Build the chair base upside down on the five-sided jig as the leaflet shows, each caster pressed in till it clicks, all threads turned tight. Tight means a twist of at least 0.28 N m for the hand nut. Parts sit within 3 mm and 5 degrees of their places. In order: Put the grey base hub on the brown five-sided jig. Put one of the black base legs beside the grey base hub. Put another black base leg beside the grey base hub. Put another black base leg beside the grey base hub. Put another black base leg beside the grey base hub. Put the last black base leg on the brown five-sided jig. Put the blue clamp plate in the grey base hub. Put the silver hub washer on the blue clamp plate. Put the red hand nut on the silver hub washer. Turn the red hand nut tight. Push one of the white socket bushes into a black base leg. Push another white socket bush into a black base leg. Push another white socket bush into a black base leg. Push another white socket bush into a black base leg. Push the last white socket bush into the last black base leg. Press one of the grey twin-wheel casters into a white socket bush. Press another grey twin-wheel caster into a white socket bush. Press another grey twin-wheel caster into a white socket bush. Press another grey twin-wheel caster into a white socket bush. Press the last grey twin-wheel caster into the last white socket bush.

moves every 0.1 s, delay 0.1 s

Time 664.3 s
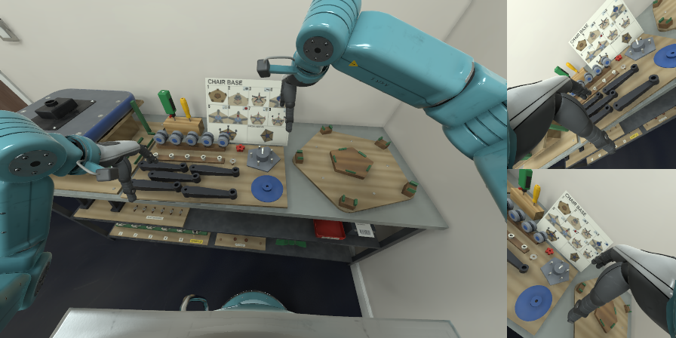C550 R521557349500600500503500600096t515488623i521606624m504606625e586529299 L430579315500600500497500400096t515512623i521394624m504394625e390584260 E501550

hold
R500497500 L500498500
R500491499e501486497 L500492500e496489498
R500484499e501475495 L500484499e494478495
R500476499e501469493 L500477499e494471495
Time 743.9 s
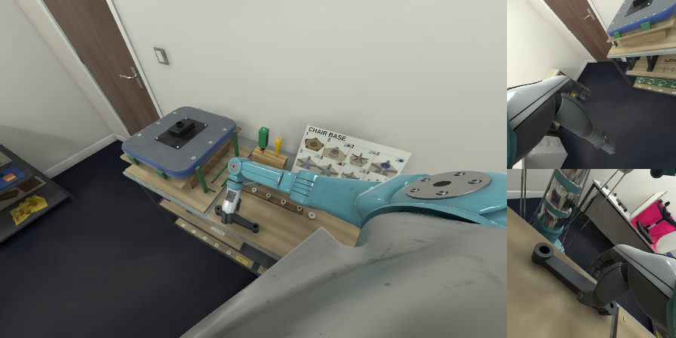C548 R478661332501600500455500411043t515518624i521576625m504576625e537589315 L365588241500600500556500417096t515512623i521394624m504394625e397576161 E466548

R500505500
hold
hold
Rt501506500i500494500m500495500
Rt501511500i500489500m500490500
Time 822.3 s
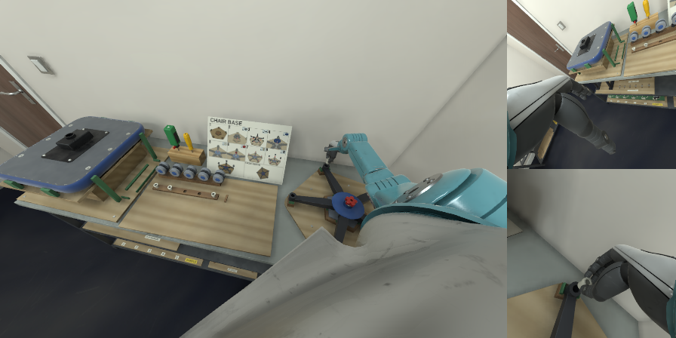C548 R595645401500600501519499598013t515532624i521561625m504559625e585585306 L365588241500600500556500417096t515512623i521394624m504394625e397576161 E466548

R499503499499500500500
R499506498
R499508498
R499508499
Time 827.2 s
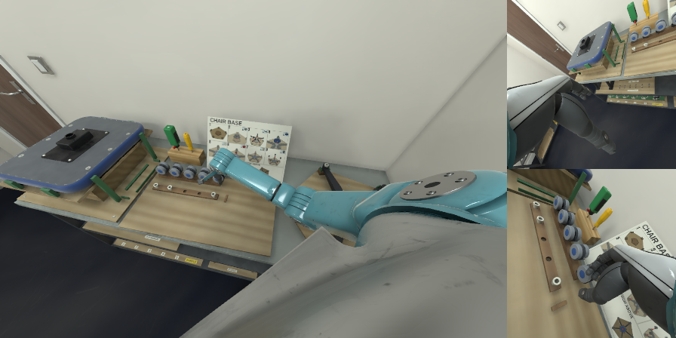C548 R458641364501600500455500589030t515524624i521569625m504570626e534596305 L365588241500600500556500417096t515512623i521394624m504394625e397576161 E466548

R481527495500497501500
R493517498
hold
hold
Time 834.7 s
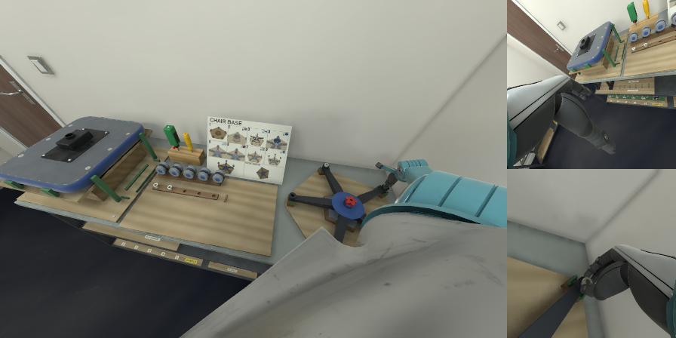C548 R654653366500600501578500563012t515533624i522561626m504560625e605577291 L365588241500600500556500417096t515512623i521394624m504394625e397576161 E466548

hold
Rt501508498i499495498m500497499
Rt500499500i500499500m500499500
Ri500501500m500501500
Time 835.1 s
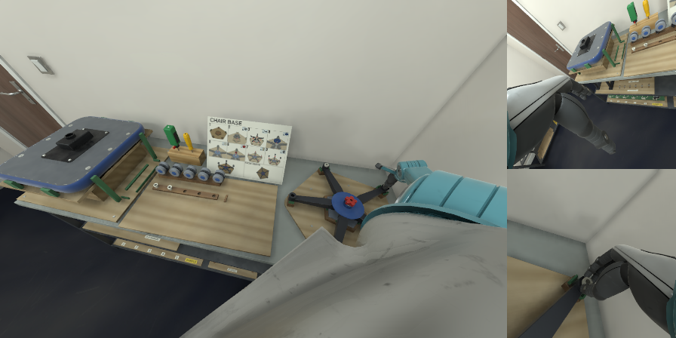C548 R654653366500600501578500563013t515533625i521561626m504560625e604577291 L365588241500600500556500417096t515512623i521394624m504394625e397576161 E466548

Rt500499500i500502500m500502500
R499501500t500499500i500502500m500503500
Rt500498500i500503500m500503500
Rt500492500i500507500m500509500
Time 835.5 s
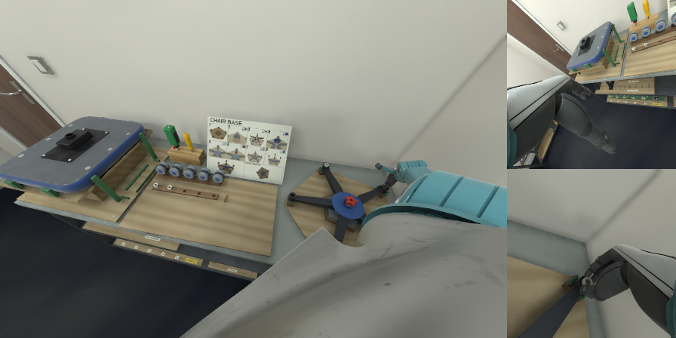C548 R654654366500600501578500563017t515530625i522564626m504562625e604577291 L365588241500600500556500417096t515512623i521394624m504394625e397576161 E466548

Rt500493500m500510500
Rm500510500
Rm500504500
Ri500500499m500499500
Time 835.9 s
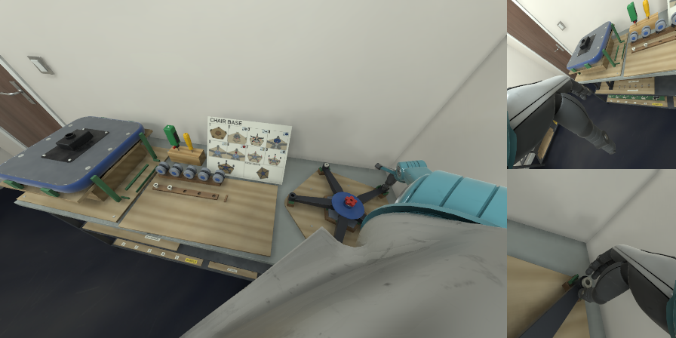C548 R654654366500600501578500563033t515524625i522570626m504573625e604577291 L365588241500600500556500417096t515512623i521394624m504394625e397576161 E466548

Rm500497500
R500494500
R500485500
R501483500
R500488500
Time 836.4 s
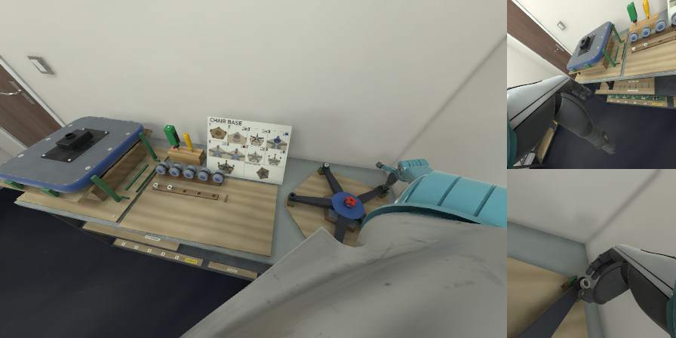C548 R654651366500600501578500563032t515523625i522570625m504570625e606576289 L365588241500600500556500417096t515512623i521394624m504394625e397576161 E466548

R500494500
hold
hold
hold
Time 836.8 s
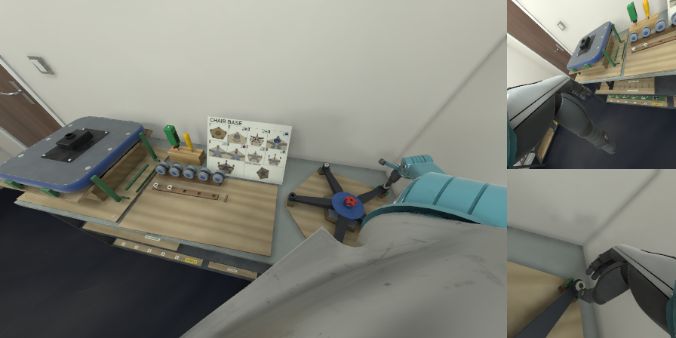C548 R654647366500600501578500563032t515523625i522570625m504570625e607575287 L365588241500600500556500417096t515512623i521394624m504394625e397576161 E466548

B501502500
B505507500
B511515500
B517524500
B522532500
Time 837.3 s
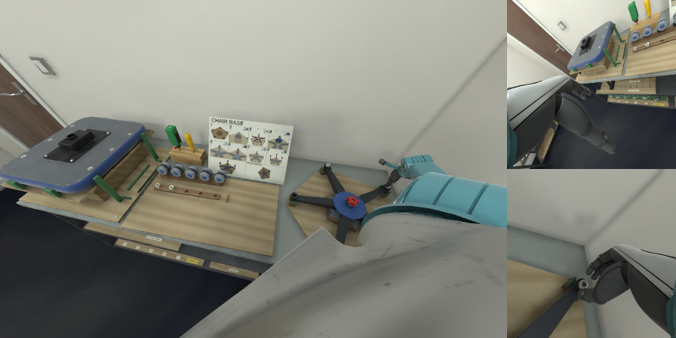C548 R654648366499600501578500563032t515523625i522570625m504570625e606575288 L364587241500600500556500417096t515512623i521394624m504394625e396576161 E466548

B526538500
B529544501
B533548501
B536552500
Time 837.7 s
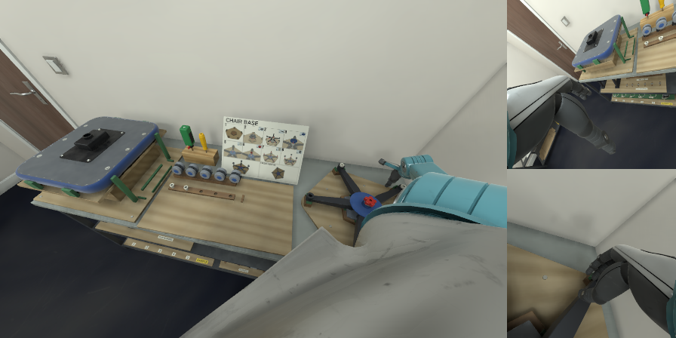C548 R654648366499600501578500563032t515523625i522570625m504570625e607575287 L364588241500600500556500417096t515512623i521394624m504394625e396576161 E466548

B537554500
B538556500
R500500500 B538556501
B537554501
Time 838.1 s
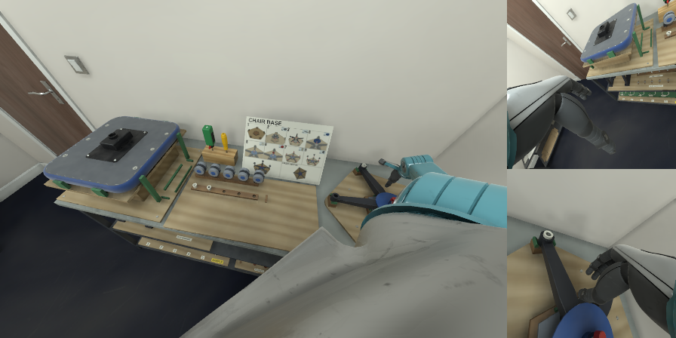C548 R654648366500600501578500563032t515523625i522570625m504570625e607575287 L365588241500600500556500417096t515512623i521394624m504394625e397576161 E466548

B535551500
B533548500
B530544500
B526538501
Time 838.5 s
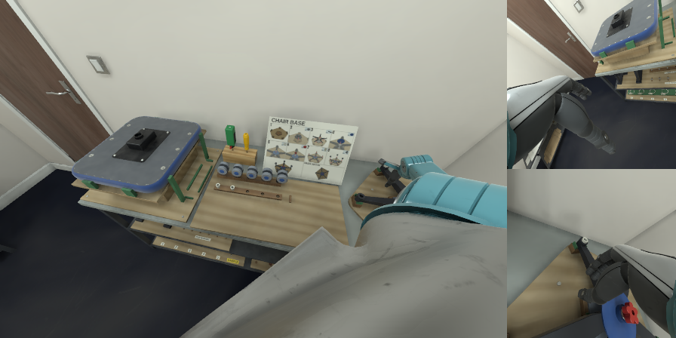C548 R654647366500600501578500563032t515523625i522570625m504570625e605575287 L365588241500600500556500417096t515512623i521394624m504394625e394576161 E466548

B521531500
B516524500
B511516500
B506508500
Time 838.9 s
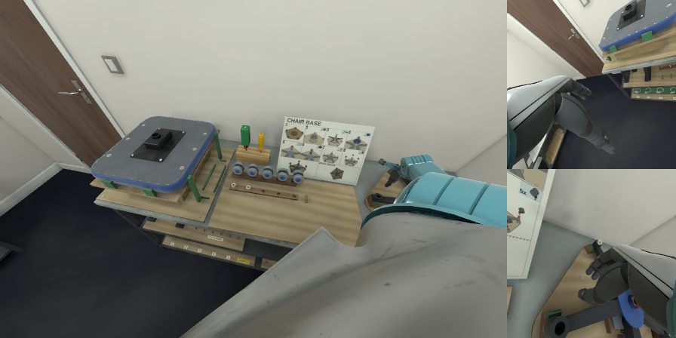C548 R654647366500600501578500563032t515523625i522570625m504570625e608575287 L365588241500600500556500417096t515512623i521394624m504394625e397576161 E466548

hold
hold
hold
hold
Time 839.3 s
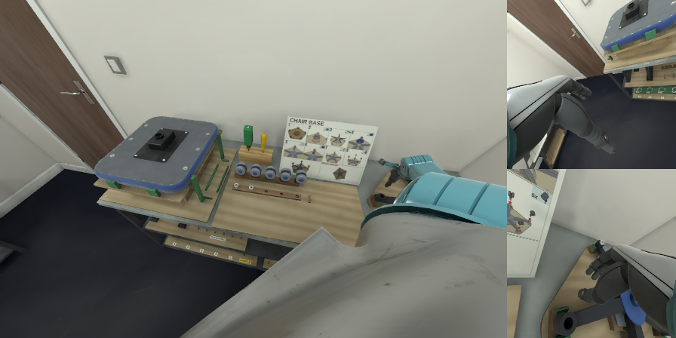C548 R654648366500600501578500563032t515523625i522570625m504570625e607575287 L364588241500600500556500417096t515512623i521394624m504394625e396576161 E466548

hold
hold
hold
R486498500
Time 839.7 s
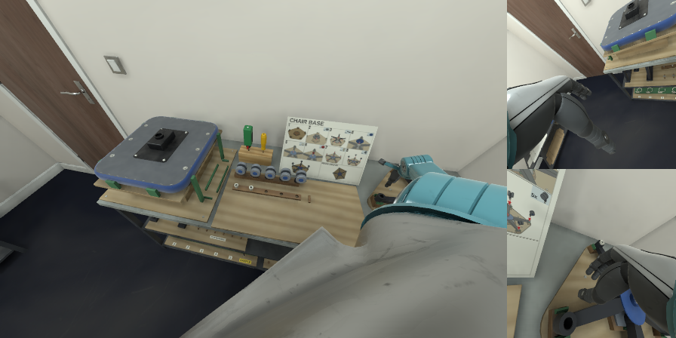C548 R654648366500600501578500563032t515523625i522570625m504570625e607575287 L365588241500600500556500417096t515512623i521394624m504394625e397576161 E466548

R469497501
R454495501
R444494502
R438494502
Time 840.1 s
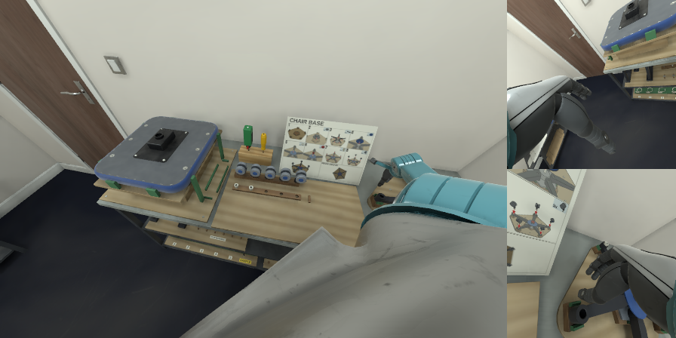C548 R643646367500600501578499563032t515523625i522570625m504570625e607578282 L365588241500600500556500417096t515512623i521394624m504394625e397576161 E466548

R436495503
R436495503e489512500
R437495503e488511505
R437495502e485513508
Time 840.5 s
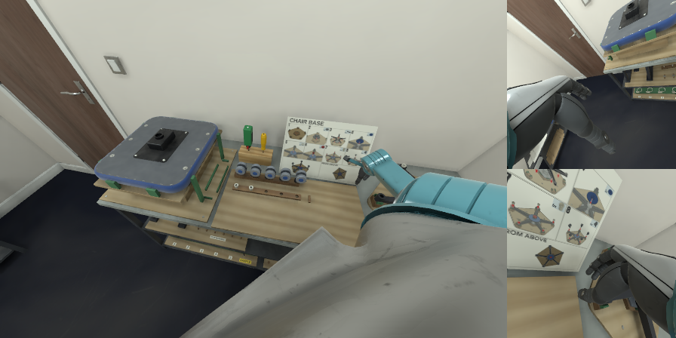C548 R616644368500600501578499563032t515523625i522570625m504570625e603584279 L365588241500600500556500417096t515512623i521394624m504394625e397576161 E466548

R436495502e482515512
R436496502e479515515
R437496502
R437496502
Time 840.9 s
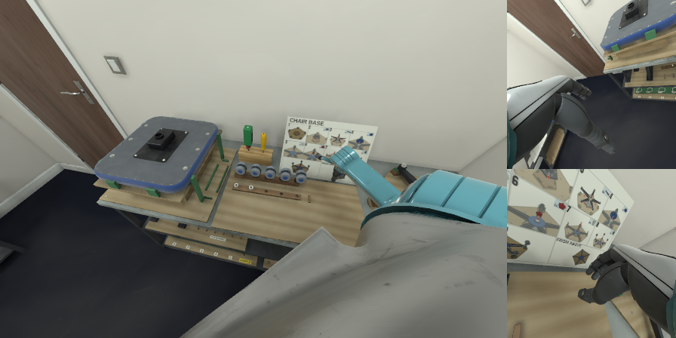C548 R589642369500600501578499563032t515523625i522570625m504570625e596590283 L365588241500600500556500417096t515512623i521394624m504394625e397576161 E466548

R436497502
R436498503
R437498503499500500500
R437499502
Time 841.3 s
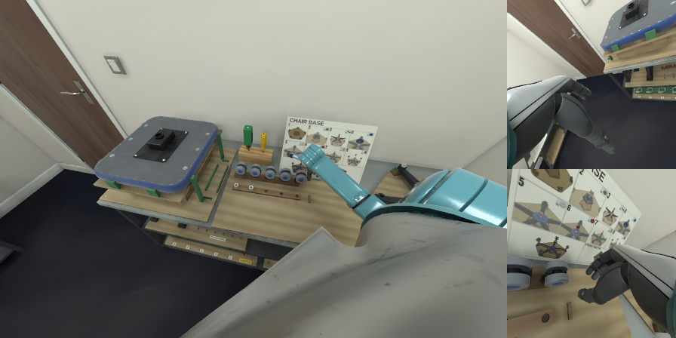C548 R562640370500600501578499563032t515523625i522570625m504570625e582596291 L365588241500600500556500417096t515512623i521394624m504394625e397576161 E466548

R436500502e456507519
R436501502500500501500e455504518
R437501502
R437503502
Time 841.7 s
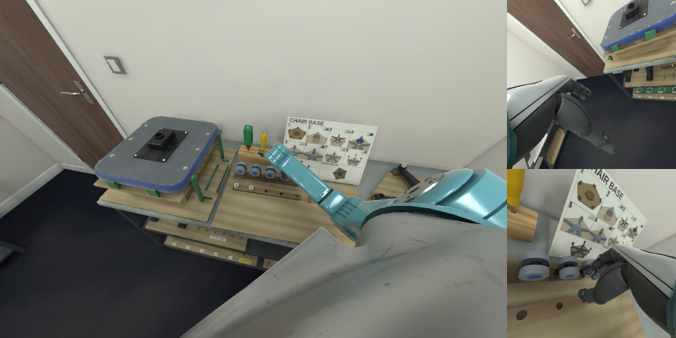C548 R538640370500600500578500563032t515523625i522570625m504570625e563600299 L365588241500600500556500417096t515512623i521394624m504394625e397576161 E466548

R437506502
R439510502
R444513502
R459517501
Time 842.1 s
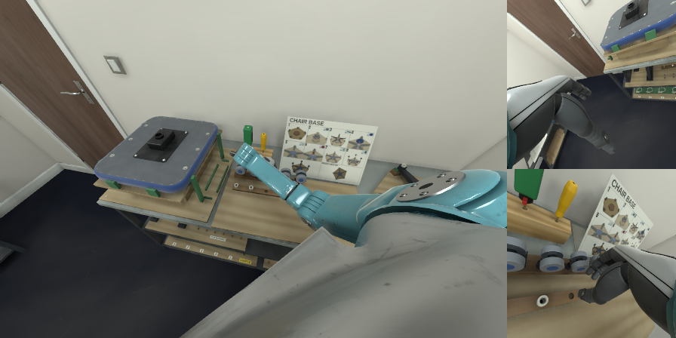C548 R508642371500600500578500563032t515523625i522570625m504570625e541598304 L365588241500600500556500417096t515512623i521394624m504394625e397576161 E466548

R476519500
R490513500
hold
hold
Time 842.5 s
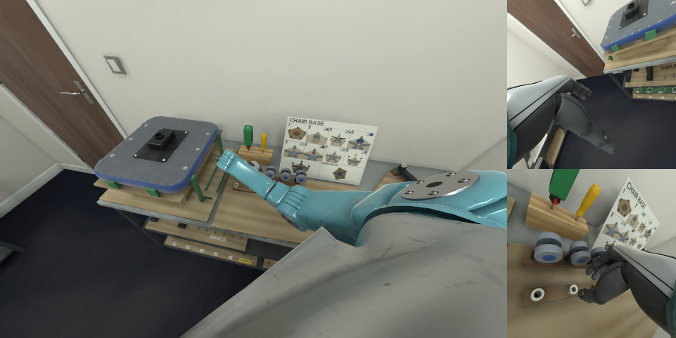C548 R496649372500600500578500563032t515523625i522570625m504570625e529595305 L365588241500600500556500417096t515512623i521394624m504394625e397576161 E466548

R500500500
hold
R500502500
R501511499499500500500
R501520499
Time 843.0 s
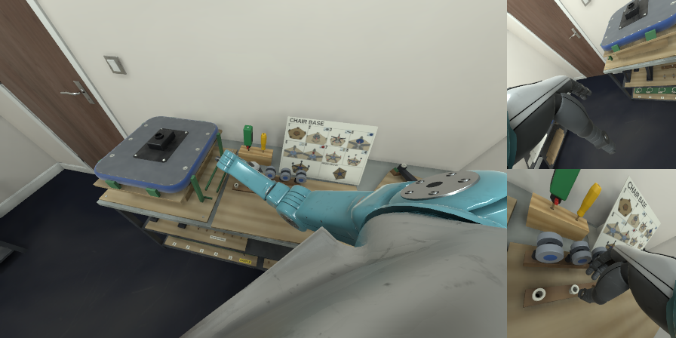C548 R496650372500600500578500563032t515523625i522570625m504570625e529595305 L365588241500600500556500417096t515512623i521394624m504394625e397576161 E466548

R501525499
R501525500
R500521500
R499516500
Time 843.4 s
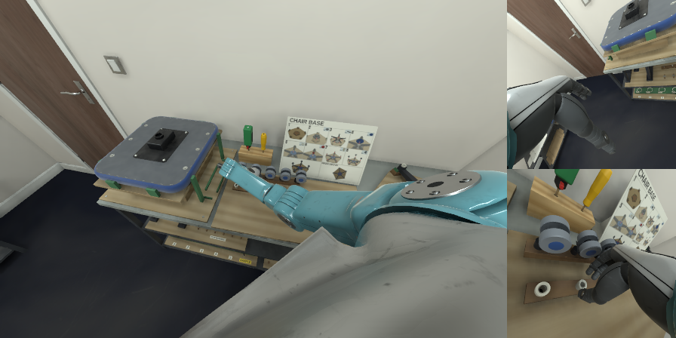C548 R497659372500600499578500563032t515523625i522570625m504570625e527595304 L365588241500600500556500417096t515512623i521394624m504394625e397576161 E466548

R500509499
hold
hold
hold
